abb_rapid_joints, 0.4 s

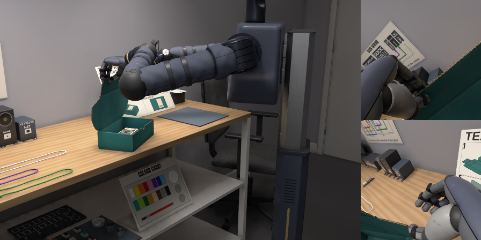R joints 66 61 -71 90 109 -30 33, 630 -216 1085, 4 82 -57, 100 -6 -1, 29, tips 15 25 124, 21 69 125, 4 69 125, -13 70 122, -27 72 109. L joints 73 30 -74 113 16 -79 69, 612 40 1132, 50 -3 -86, -85 15 -50, 0, tips 16 -40 123, 21 -52 125, 5 -50 126, -14 -48 122, -28 -48 109. Torso joints 767. Base. Camera -121 1450 1418, 28 -92 -28, -96 -29 -1
T_ROB_R: MoveAbsJ [66.0,60.8,-71.1,90.3,108.9,-29.9,33.1], vmax, fine, tool0;
T_ROB_R: g_MoveTo 29.4;
T_ROB_R: Set_thumb [14.7,24.5,124.3];
T_ROB_R: Set_index [21.1,68.9,125.2];
T_ROB_R: Set_middle [4.0,69.0,125.4];
T_ROB_R: Set_ring [-12.9,70.2,121.9];
T_ROB_R: Set_little [-27.4,72.2,109.1];
T_ROB_L: MoveAbsJ [73.5,29.8,-74.4,112.7,15.7,-79.2,69.1], vmax, fine, tool0;
T_ROB_L: g_MoveTo 0.0;
T_ROB_L: Set_thumb [16.0,-40.2,123.1];
T_ROB_L: Set_index [20.8,-52.0,125.5];
T_ROB_L: Set_middle [5.3,-50.0,125.9];
T_ROB_L: Set_ring [-13.8,-48.4,122.0];
T_ROB_L: Set_little [-27.9,-48.5,109.4];
Set_torso [766.7];
Set_base [0.0,0.0,0.0];

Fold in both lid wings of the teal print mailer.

T_ROB_R: MoveAbsJ [66.2,60.2,-71.1,89.4,108.9,-30.3,33.0], vmax, fine, tool0;
T_ROB_R: g_MoveTo 29.0;
T_ROB_R: Set_thumb [14.9,24.7,124.4];
T_ROB_R: Set_index [21.1,69.4,124.6];
T_ROB_R: Set_middle [4.0,68.9,125.4];
T_ROB_R: Set_ring [-12.9,70.1,121.9];
T_ROB_R: Set_little [-27.3,72.0,109.0];
T_ROB_L: MoveAbsJ [60.6,32.4,-85.7,116.4,-31.6,-76.8,86.2], vmax, fine, tool0;
T_ROB_L: g_MoveTo 0.4;
T_ROB_L: Set_thumb [21.8,-78.7,99.9];
T_ROB_L: Set_index [18.9,-27.7,112.1];
T_ROB_L: Set_middle [5.3,-35.7,117.7];
T_ROB_L: Set_ring [-11.6,-42.0,119.2];
T_ROB_L: Set_little [-27.9,-48.4,109.4];
Set_torso [764.9];
